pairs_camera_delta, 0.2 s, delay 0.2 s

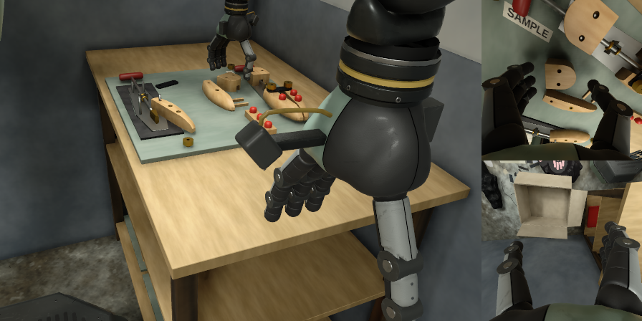R 82 77 353, -6 85 53, -41 -50 76, 126, tips 0 -75 145, 23 74 147, 0 74 147, -23 74 147. L -23 -251 1150, -8 84 54, 75 40 -53, 86, tips 0 53 145, 23 -51 147, 0 -51 147, -23 -51 147. Base. Camera 467, 6 -85 -53

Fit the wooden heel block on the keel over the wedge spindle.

R: position x=+0 y=+0 z=+0 | L: position x=-1 y=+2 z=+1 rotation rx=+0.3 ry=+0.1 rz=-0.2 grip=-1 thumb thumb_x=+0 thumb_y=-1 thumb_z=+0 index index_x=+0 index_y=+0 index_z=+0 middle middle_x=+0 middle_y=+0 middle_z=+0 ring ring_x=+0 ring_y=+0 ring_z=+0 | base forward=+0 left=+0 turn_left=+0.0
